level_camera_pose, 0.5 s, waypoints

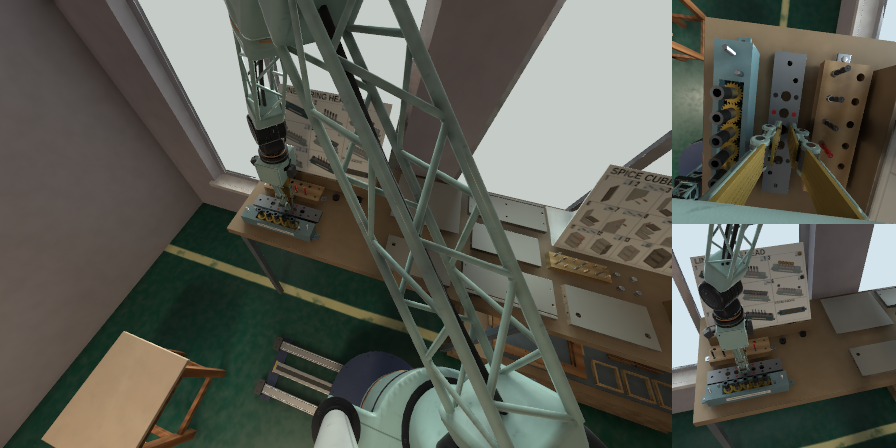R -193 749 587, -1 100 -1, 34 1 94, 16. Base. Camera 781, 0 84 55, 100 0 0
R452687397499600499534501594016 B500500500

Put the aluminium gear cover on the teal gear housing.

R452685396500600500532500595016
